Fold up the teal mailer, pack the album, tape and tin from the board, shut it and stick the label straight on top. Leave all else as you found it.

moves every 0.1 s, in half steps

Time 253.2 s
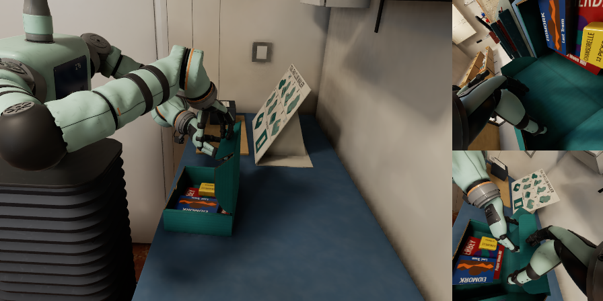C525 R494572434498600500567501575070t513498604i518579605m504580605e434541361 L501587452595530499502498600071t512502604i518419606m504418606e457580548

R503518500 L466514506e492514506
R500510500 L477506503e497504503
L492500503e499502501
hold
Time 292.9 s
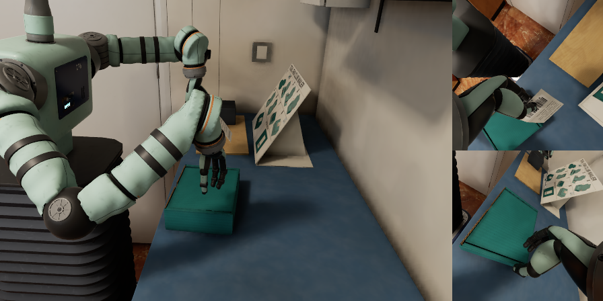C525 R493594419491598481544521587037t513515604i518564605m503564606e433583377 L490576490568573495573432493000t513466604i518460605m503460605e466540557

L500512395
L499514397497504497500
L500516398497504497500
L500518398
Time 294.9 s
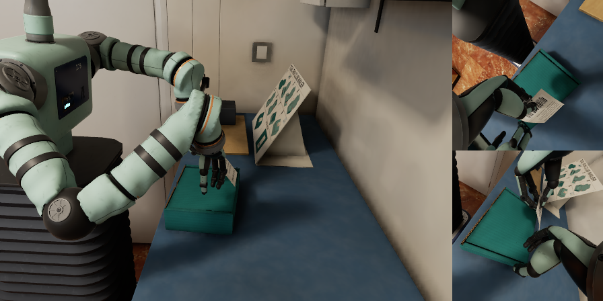C525 R493594419491598482544521587037t513515604i518564605m503564606e433583377 L491585445570571492570430491000t513466604i518460605m503460605e464547514

L466530511501504501500
L476524510
L492514506
L497510503
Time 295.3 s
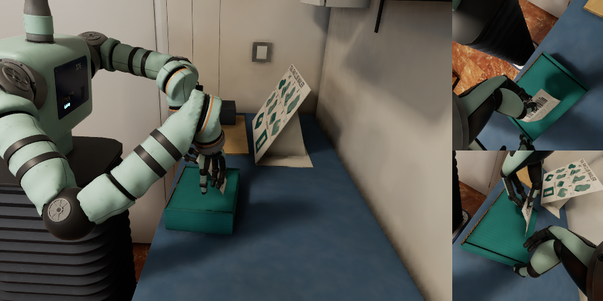C525 R493594419491598482544521587037t513515604i518564605m503564606e433583377 L486590446569571491571430490000t513466604i518460605m503460605e464551516

L496510501
L489512503
L482518504
L479522504
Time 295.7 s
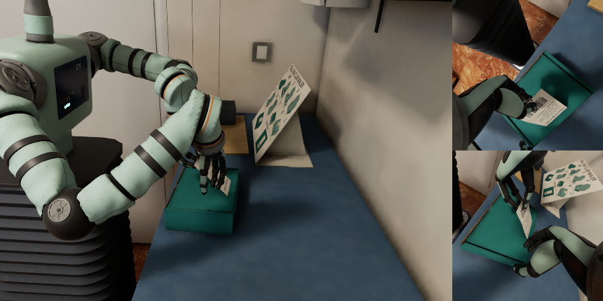C525 R493594419491598482544521587037t513515604i518564605m503564606e433583377 L484594447569571491571430490000t513466604i518460605m503460605e464553517

L479524504
L482526504
R499498507 L484526504
R504504530501488499500 L486526503
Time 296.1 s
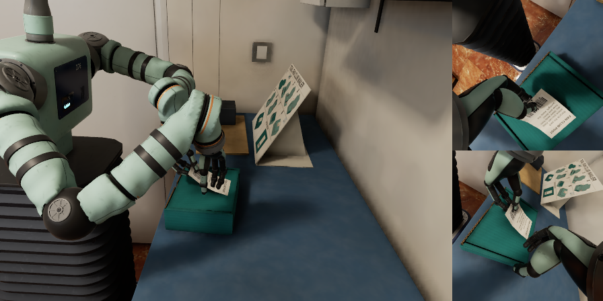C525 R493594419491598482544521587037t513515604i518564605m503564606e434583377 L481600447569571491571430490000t513466604i518460605m503460605e464557517

R508508554501476499500e525514542 L487524504
R510510566503472500500 L493514504
R510514566504472499500
R507520555503478497500
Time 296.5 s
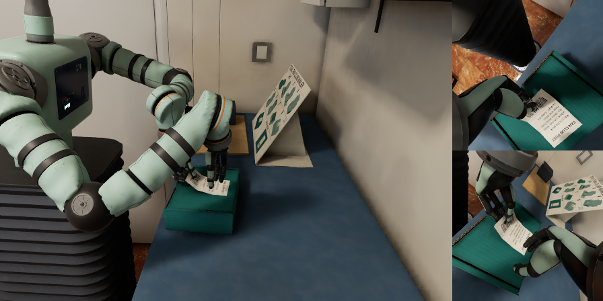C525 R495598432495598482526518595037t513515604i518564605m503564606e439586387 L479604447569572491571430490000t513466604i518460605m503460605e463560518

R503528542501486499500
R500530528
R499532518e490528530
R499526510
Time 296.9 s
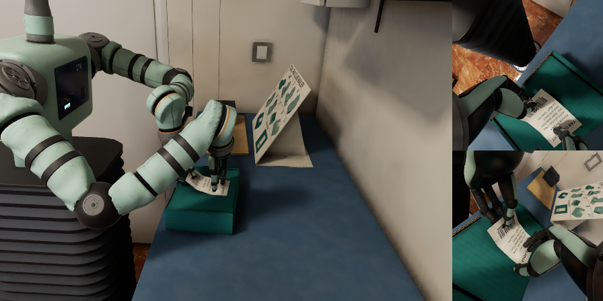C525 R496605439496598483521518596037t513515604i518564605m503564606e439591394 L479604447569572491571430490000t513466604i518460605m503460605e463560517

R499516504
R497508503
Rm500501500
hold
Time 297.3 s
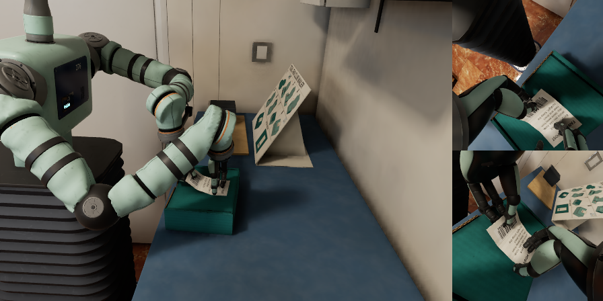C525 R496607439497599483521517596035t513515604i518563605m503563605e438592395 L479604447569572491571430490000t513466604i518460605m503460605e463560517

Ri500502501m500502501
Rm500503501
hold
Ri500503501 Lt502481491i498513493m501507496
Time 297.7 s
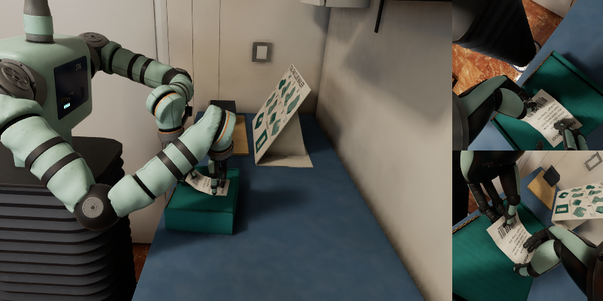C525 R496607439497599484521517596035t513515604i518563605m503563605e438592395 L479604447569572491571430490000t513466604i518460605m503460605e463560517

Rm500503501 Lt499500500i500501500m500501500
Ri500504501m500503501 Lt500501500i500499500m500499500
Rm500503501 Lt500501500i500499501m499499500
Lt500501499i500498500m500498499
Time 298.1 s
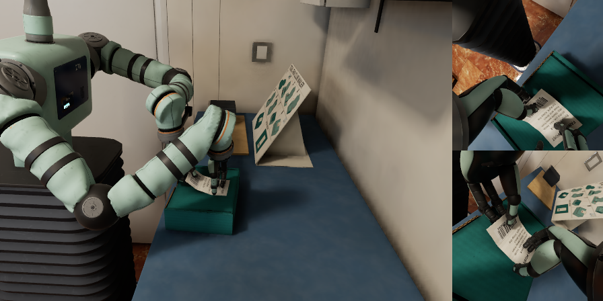C525 R496607439497599484521517596036t513515604i518563605m503563605e438592395 L479604447569572491571430490000t513469604i518458605m503457606e463560517

Rm500503501 Lt500502499i500497500m500498499
Ri500504500 Lt500509500i500487500m500489499
Ri500505500m500504501 Lt500515500i500479498m500485500
Lt500512501i500477497m500487501
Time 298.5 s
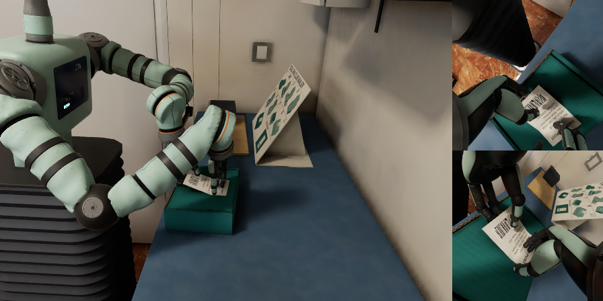C525 R496607439497599484521516596036t513515604i518564605m504564605e438592395 L480604447569571491571430490020t513479604i518447605m503446605e463560517

Rm500504501 Lt500504501i499480496
Li499485497
Ri500504501 Li500497501
L489494503i501507503m500498499
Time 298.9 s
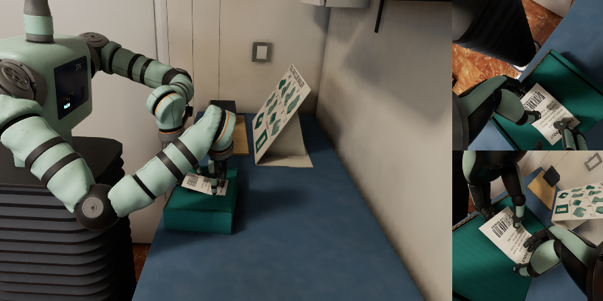C525 R496607439497599484521517596037t513515604i518564605m504564605e438592395 L480604447570571491571430490031t513481605i517432603m503443606e463560517

Ri500504501 L476492504i501510503
R494500500 L463482511
R487492501 L458464523m500499500
R472490506m500502501 L470454544501500504500e516472535
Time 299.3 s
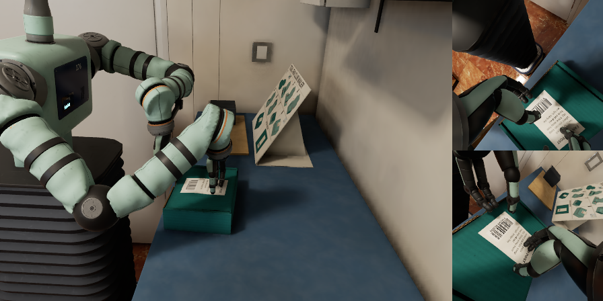C525 R494606439497599483521517596040t513515604i518568606m503567606e438592394 L472599451569571491571430490027t513481605i518441605m503441605e464557520

R450492507i500499500m500499500 L496452569501500513500e517474559
R450500507i500497499m500497499 L520460582503500523500e516478575
R473510504 L538472583504500530500e510484572
R494512503 L549482581506500534500e504488564
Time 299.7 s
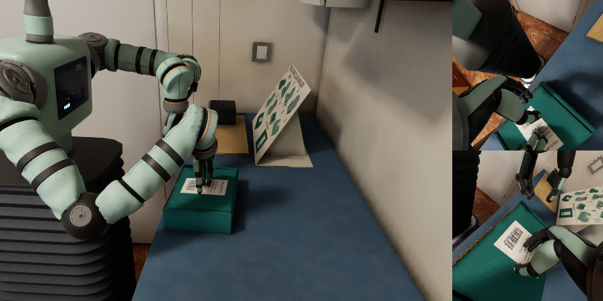C525 R487607440497599483521517596037t513515604i518564605m503564605e433595391 L477592468556583492582444488027t513481605i518441605m503441605e468552535

Ri500499500 L552486581506500537500e501486555
R494500500 L554486579506500537500e500482548
R486490500m500501501 L552486578506500537500e500478537
R467488501 L538488561504498527500
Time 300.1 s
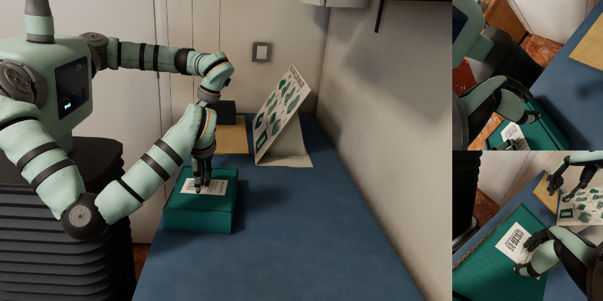C525 R485606441497598483521517596037t513515604i518564605m503564605e433595390 L488590484531595495594469487027t513481605i518441605m503441605e468548545

R442490507 L516492530501498513500
R442500507e473514487
R469512503
R493514501
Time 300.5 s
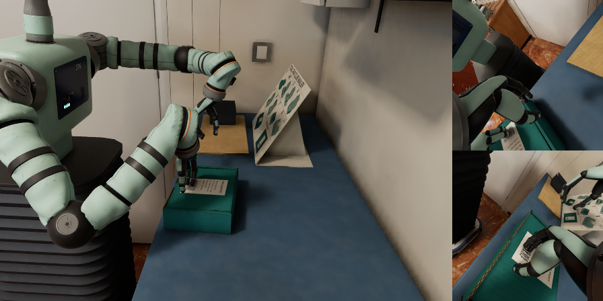C525 R477607442497599483521517596036t513515604i518564605m503564605e428597387 L489589486528596495595472487027t513481605i518441605m503441605e468547547

hold
R499492499
R497466494
R490444482i500501500m500501500
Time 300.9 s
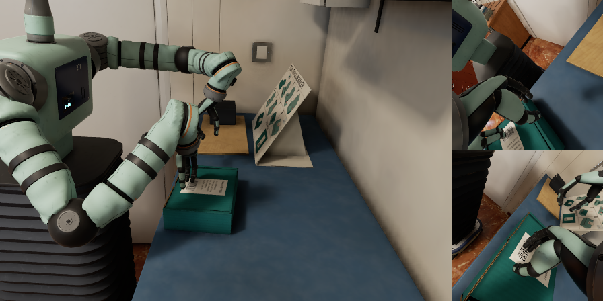C525 R477603441497598483521518596036t513515604i518564605m504564606e429595385 L489590486528596495595472487027t513481605i518441605m503441605e468547547

R477436460e506456452
R469436446e492456443
R468438439e483454438
R469440435e479450436
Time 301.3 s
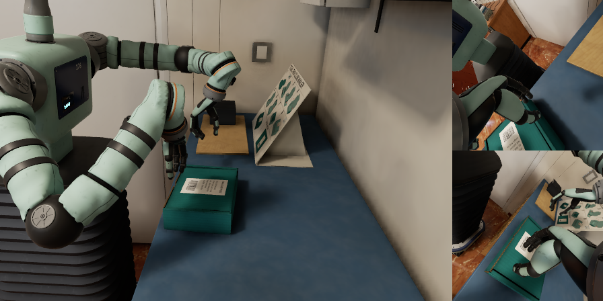C525 R470590429497599483521517596037t513515604i518564605m503564605e428585373 L489590486528596495595472487027t513481605i518441605m503441605e468547547

R469442435e473450439
R476454450
R487476479
R494492497
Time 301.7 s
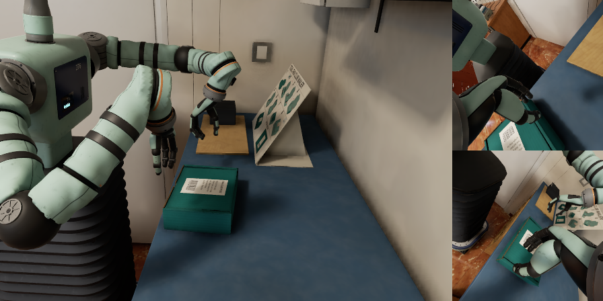C525 R466583420497598483521517596037t513515604i518564605m504564605e423577364 L489590486528596495595472487027t513481605i518441605m503441605e468547547

R499496501
hold
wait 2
R499498504
hold
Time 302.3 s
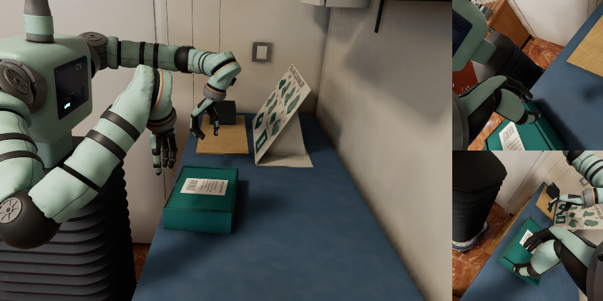C525 R467583420496598483521518596037t513515604i518564605m504564605e423576363 L489590486528596495595472487027t513481605i518441605m503441605e468547547

hold
hold
hold
hold
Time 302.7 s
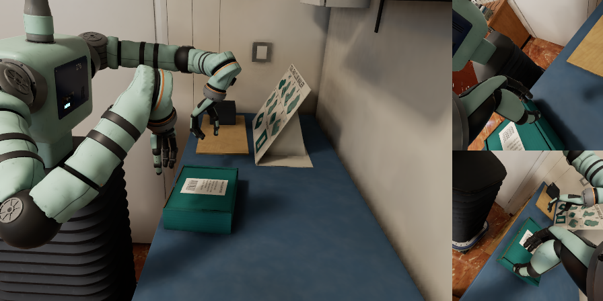C525 R467583420496598483521518596037t513515604i518564605m504564605e424577364 L489590486528596495595472487027t513481605i518441605m503441605e468547547

hold
hold
hold
hold
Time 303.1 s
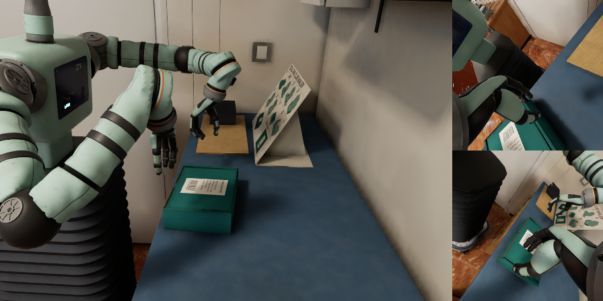C525 R467583420496598483521518596037t513515604i518564605m504564605e424577364 L489590486528596495595472487027t513481605i518441605m503441605e468547547

done
